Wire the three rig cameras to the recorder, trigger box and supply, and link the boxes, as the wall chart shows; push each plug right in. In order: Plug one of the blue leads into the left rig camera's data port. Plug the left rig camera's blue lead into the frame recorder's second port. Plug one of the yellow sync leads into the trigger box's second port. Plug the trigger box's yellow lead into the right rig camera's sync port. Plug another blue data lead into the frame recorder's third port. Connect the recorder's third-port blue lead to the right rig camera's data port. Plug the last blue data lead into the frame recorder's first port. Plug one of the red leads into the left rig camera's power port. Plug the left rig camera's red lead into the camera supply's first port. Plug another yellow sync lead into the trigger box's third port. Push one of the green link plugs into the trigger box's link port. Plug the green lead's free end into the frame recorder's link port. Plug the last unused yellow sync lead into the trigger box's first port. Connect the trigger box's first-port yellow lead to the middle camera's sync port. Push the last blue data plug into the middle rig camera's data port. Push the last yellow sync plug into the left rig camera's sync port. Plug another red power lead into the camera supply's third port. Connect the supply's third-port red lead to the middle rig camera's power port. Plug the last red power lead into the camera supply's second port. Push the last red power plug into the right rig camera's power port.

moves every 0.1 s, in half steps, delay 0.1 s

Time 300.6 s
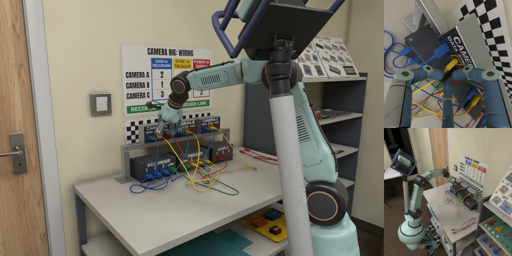C512 R470565538465582545544472585018t500482633i515509633m485509632e568506466

R500500500
R501500498
R508498491
R522494482501500498500
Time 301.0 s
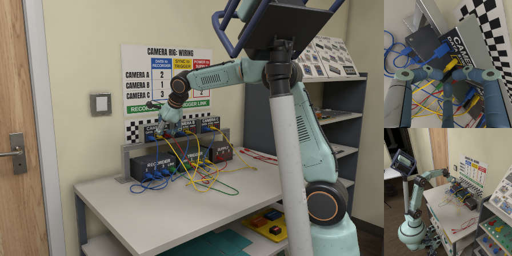C512 R470565537465582545544472585018t500482633i515509633m485509632e568506466

R548496481502498488500
R573502489501496478500
R597514507501492466500
R614522526501488454500
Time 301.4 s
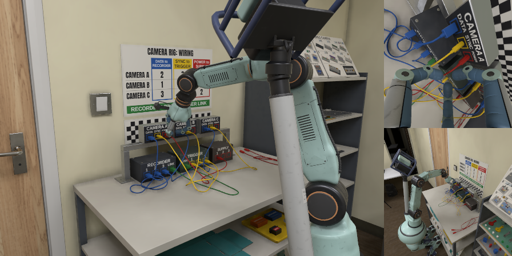C512 R482565534473585546539466586018t500482633i515509633m485509632e574504462

R621526534498486451500
R622526537493486452500
R623526535487486454500
R623526538483484453500
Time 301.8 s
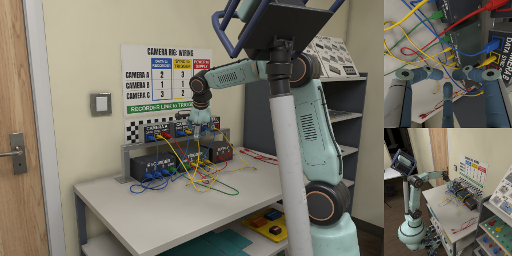C512 R509571541499591541515459590019t500482633i515509633m485509632e578502461

R622526537480484459500
R623528538476484461500
R623528538472484464500
R623528538468484468500
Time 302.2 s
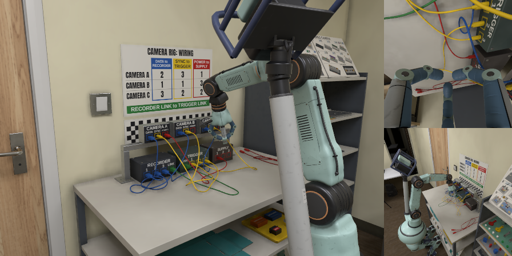C512 R537576549521594527493473596019t500482633i515509633m485509632e578503463

R625528539466484471500
R625526539463484477500
R623526538462484481500
R625528539460484486500
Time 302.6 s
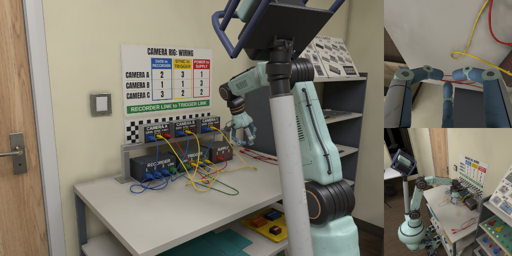C512 R564582556536593506478502598019t500482633i515509633m485509632e576506472

R625528539459484491500
R624528541459486495500
R627528540458486501500
R627528540458486506500
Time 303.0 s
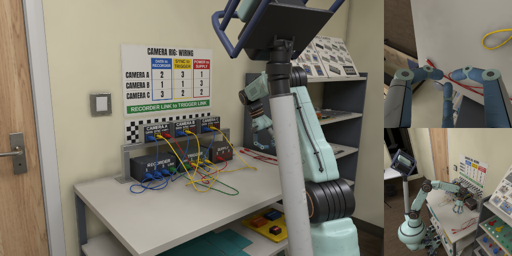C512 R592588563540590482468532589019t500482633i515509633m485509632e578512487

R627528540457486510500
R619530538463488513500
R598534530470490513500
R567536520481494510500
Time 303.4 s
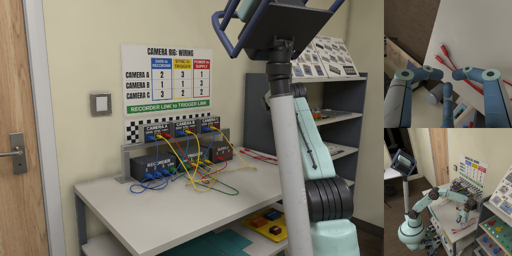C512 R615593570535585461457551574018t500482633i515508633m485509632e588526508

R534532510491496504500
R512522502497498501500
R502512501
R500504500
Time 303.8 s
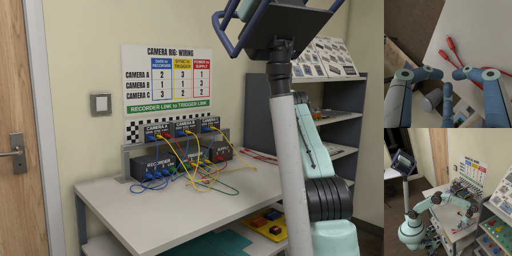C512 R625600572532583454452556568018t500482633i515508633m485509632e593534515

hold
hold
R504506493500502500500
R509514484500506500500
R516524472500508500500
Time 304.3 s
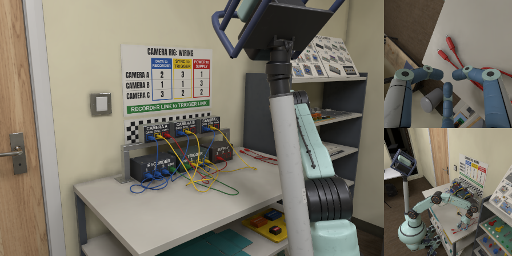C512 R625600572532583454452556568018t500482633i515508633m485509632e593534515

R520532465500508500500
R519536467500508500500
R515534474
R509530484
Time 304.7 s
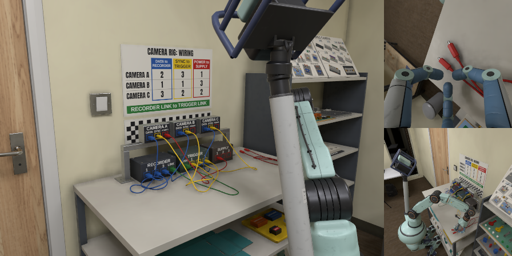C512 R628606566530583453456556570018t500482633i515508633m485509632e594531512

R505522491
R502516497
R500510500
R500506500
